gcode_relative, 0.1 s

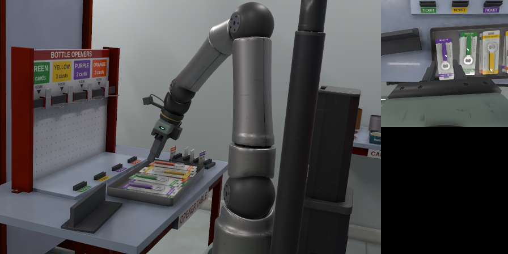R 389 -251 915, 34 3 -94, 10 -99 1, 41. Base. Camera -153 1003 1279, 32 -93 -19, -94 -34 7

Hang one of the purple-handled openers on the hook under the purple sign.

G91 G1 X0.0 Y0.1 Z-8.0
